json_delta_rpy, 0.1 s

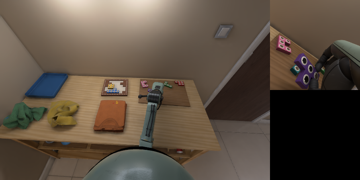R 709 -119 69, 32 -18 -93, 92 -19 35, 9, tips 23 36 129, 24 74 131, 8 53 77, -13 50 69. Base. Camera 108 6 765, 66 5 -75, 8 -100 0

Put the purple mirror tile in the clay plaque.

{"arm": {"position": {"x": 4.9, "y": 19.8, "z": 0.7}, "rotation": {"roll": 1.3, "pitch": -1.4, "yaw": 1.7}, "grip": 0.00, "middle": {"middle_x": 0.0, "middle_y": 0.8, "middle_z": -1.6}, "ring": {"ring_x": 0.0, "ring_y": 1.0, "ring_z": -1.5}}}
